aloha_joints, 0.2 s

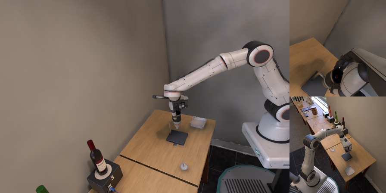R joints -1 23 93 -64 93 90, 608 -122 227, 0 0 -100, -25 -97 0, 49, tips 23 29 176, 34 99 178, 8 100 178, -14 58 85, -30 57 77. Torso joints 555. Base. Camera 616 761 880, 18 -86 -48, -98 -12 -16
[-0.019, 0.404, 1.625, -1.118, 1.628, 1.567, 0.36, 0.023, 0.029, 0.176, 0.034, 0.099, 0.178, 0.008, 0.100, 0.178, -0.014, 0.058, 0.085, -0.030, 0.057, 0.077, 0.555, 0.000, 0.000, 0.000]

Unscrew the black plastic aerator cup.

[-0.007, 0.244, 1.846, -1.093, 1.245, 1.432, 0.25, 0.024, 0.068, 0.165, 0.032, 0.081, 0.174, 0.008, 0.082, 0.172, -0.015, 0.059, 0.081, -0.030, 0.058, 0.073, 0.555, 0.000, 0.000, 0.000]
